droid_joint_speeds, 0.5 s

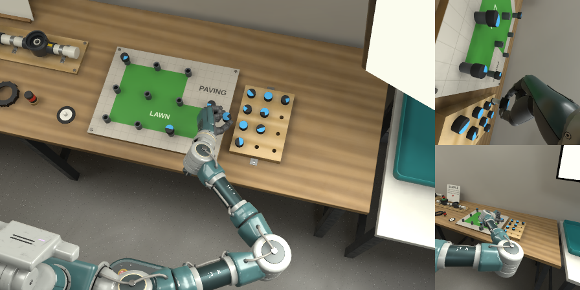R joints 58 58 -70 111 16 -55 3, 631 -233 112, 60 -55 -58, 67 74 0, 13, tips 15 27 124, 15 65 126, 7 44 63, -10 42 56, -22 42 51. Torso joints 647. Base. Camera 85 -434 1489, 31 14 -94, 24 -97 -6

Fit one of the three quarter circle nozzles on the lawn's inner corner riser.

[0.21, -0.28, -0.21, -0.24, 0.36, 0.50, -0.50, 1.00, -0.001, -0.013, 0.003, -0.003, 0.012, 0.002, 0.000, 0.000, 0.008, 0.000, -0.002, 0.007, 0.001, -0.002, 0.007, -0.001, 0.000, 0.000, 0.000]
